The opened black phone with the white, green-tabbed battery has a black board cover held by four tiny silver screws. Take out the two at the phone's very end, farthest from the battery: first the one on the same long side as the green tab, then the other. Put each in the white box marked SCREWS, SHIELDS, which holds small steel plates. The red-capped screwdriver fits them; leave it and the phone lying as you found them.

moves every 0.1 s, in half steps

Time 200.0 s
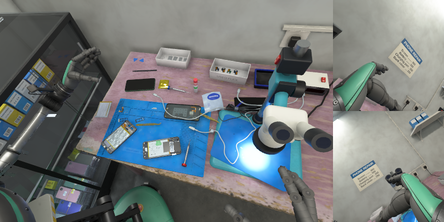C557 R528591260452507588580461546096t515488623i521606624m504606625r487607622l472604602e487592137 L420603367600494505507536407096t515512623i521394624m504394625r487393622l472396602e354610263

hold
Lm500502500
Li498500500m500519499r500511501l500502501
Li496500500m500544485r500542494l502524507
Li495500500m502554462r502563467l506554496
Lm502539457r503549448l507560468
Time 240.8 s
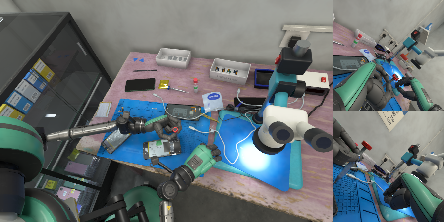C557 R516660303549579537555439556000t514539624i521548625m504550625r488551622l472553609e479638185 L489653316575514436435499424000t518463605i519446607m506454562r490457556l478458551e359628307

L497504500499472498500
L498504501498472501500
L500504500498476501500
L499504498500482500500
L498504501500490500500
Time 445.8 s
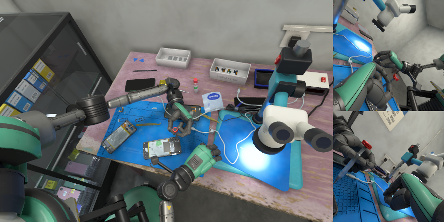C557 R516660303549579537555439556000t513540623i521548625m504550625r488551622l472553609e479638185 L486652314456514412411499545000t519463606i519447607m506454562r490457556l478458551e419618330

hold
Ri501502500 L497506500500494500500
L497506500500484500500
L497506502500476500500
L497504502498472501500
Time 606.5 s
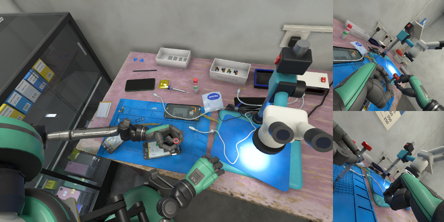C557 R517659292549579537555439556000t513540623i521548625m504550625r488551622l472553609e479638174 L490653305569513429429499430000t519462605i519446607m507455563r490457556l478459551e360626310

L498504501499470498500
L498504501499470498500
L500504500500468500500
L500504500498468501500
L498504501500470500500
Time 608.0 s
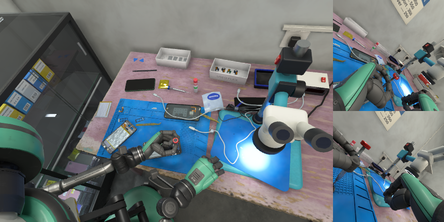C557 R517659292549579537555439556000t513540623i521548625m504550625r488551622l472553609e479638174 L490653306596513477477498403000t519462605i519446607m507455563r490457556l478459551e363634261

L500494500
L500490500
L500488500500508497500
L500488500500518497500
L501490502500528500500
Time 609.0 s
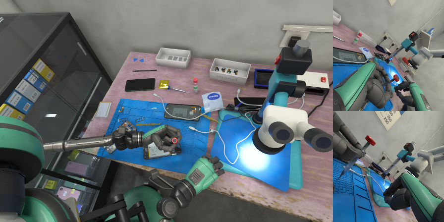C557 R517659292549579537555439556000t513540623i522548625m504550625r488551622l472553609e479638174 L490650305578513439439498421000t517462605i519446607m507455563r490457556l478459551e356628300

L501500502500538500500
L500500500500536500500e521474571
L500500500501536502500
L501498502501538502500
L501500502501538502500t504485492
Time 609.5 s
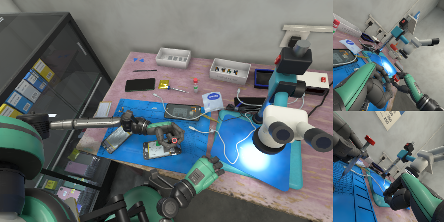C557 R517659292549579537555439556000t513540623i522548625m504550625r488551622l472553609e479638174 L489650304552512416415498447000t517462605i519446607m507455563r490457556l478459551e363622319

L501500502501536502500
L500500500500536500500
L500500500500536500500
L500500500501536502500
L503498500501536502500
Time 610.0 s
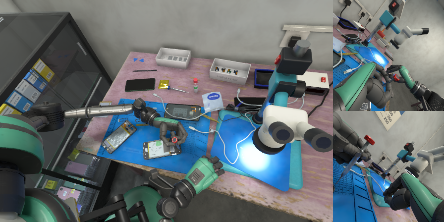C557 R517659292549579537555439556000t513540623i522548625m504550625r488551622l472553609e479638174 L488650304521512403402498479000t518462606i519446607m507455563r490457556l478459551e375621328

Ri500502500 L503498500501536502500
L502500499500536500500
L502500499500538500500
L502498499501538502500
L502498499501536502500
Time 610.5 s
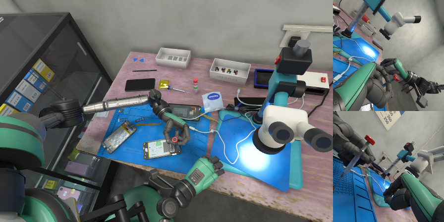C557 R517659292549579537555439556000t513540623i521548625m504550625r488551622l472553609e479638174 L487649304486512402401498514000t518462606i519446607m507455563r490457556l478459551e392622331

L500500500500536500500
L499500498500536500500
L500498497503536500500
L502500499503528500500
L502502499500520500500
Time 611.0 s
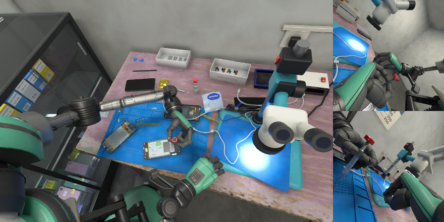C557 R517660292549579537556439556000t513540623i521548625m504550625r488551622l472553609e479638174 L486649304458512410410498543000t518462606i519446607m507455563r490457556l478459551e409621331

L500506500
L500508500500504500500
L499506498
L500504500
L500502500
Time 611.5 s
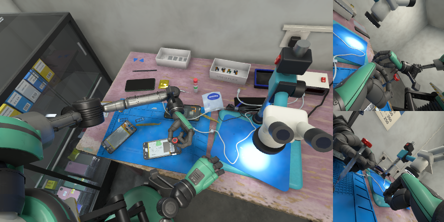C557 R517659292549579537555439556000t513540623i521548625m504550625r488551622l472553609e479638174 L486651304454512412411498546000t518462606i519446607m507455563r490457556l478459551e413621330

hold
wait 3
L498500501
hold
L498500501
L498502501
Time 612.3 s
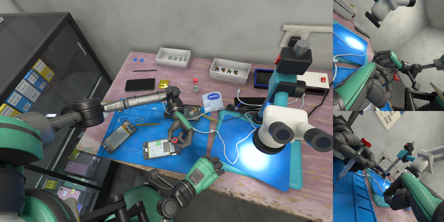C557 R517660292549579537555439556000t513540623i521548625m504550625r488551622l472553609e479638174 L486651304455512412411498546000t518462606i519446607m507455563r490457556l478459551e413621330

Ri500503500
hold
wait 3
L497498500
L497500500
hold
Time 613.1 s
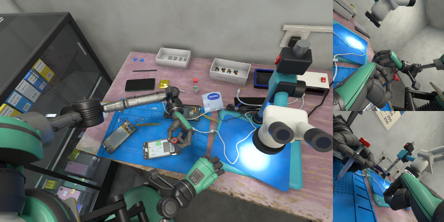C557 R517659292549579537555439556000t513540623i521548625m504550625r488551622l472553609e479638174 L485652304455512412411498546000t518462606i519446607m507455563r490457556l478459551e413622330

L498502501
hold
L500502500
L502502499
L502504499
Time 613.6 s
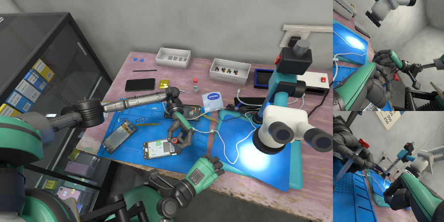C557 R517659292549579537555439556000t513540623i521548625m504550625r488551622l472553609e479638174 L485652304455512412411498546000t518462606i519446607m507455563r490457556l478459551e413622329

L503504498
L505504497
hold
L502504499
hold
hold
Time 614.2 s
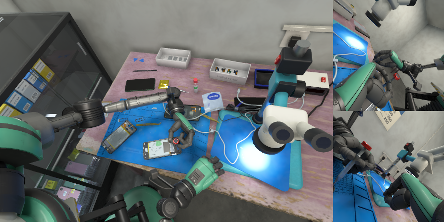C557 R517659292549579537555439556000t513540623i521548625m504550625r488551622l472553609e479638174 L486653304455512412411498546000t519462606i519446607m507455563r490457556l478459551e414622329

L499504498500492500500
L500504500500484500500
L498504501500476500500e452502509
L498504501500472500500
L498504501498470501500
